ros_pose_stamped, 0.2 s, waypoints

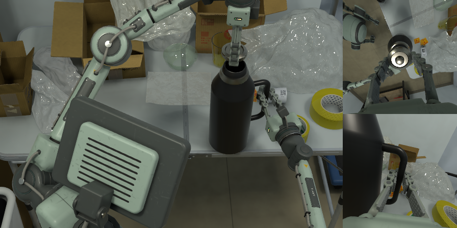R 750 81 172, 50 87 0, 87 -50 0, 11. L 650 125 374, 0 0 -100, 81 59 0, 63. Camera -211 -504 1356, 46 46 -76, 70 -72 -1
right_pose: {position: {x: 0.7500, y: 0.0806, z: 0.1725}, orientation: {x: -0.611, y: -0.354, z: -0.612, w: 0.356}}
right_gripper: {position: 0.0113}
left_pose: {position: {x: 0.6498, y: 0.1253, z: 0.3738}, orientation: {x: -0.453, y: -0.892, z: 0.002, w: 0.000}}
left_gripper: {position: 0.0630}

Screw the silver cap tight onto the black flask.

right_pose: {position: {x: 0.7468, y: 0.0827, z: 0.1699}, orientation: {x: -0.610, y: -0.357, z: -0.611, w: 0.356}}
right_gripper: {position: 0.0000}
left_pose: {position: {x: 0.6506, y: 0.1224, z: 0.3588}, orientation: {x: -0.453, y: -0.892, z: 0.003, w: 0.000}}
left_gripper: {position: 0.0501}
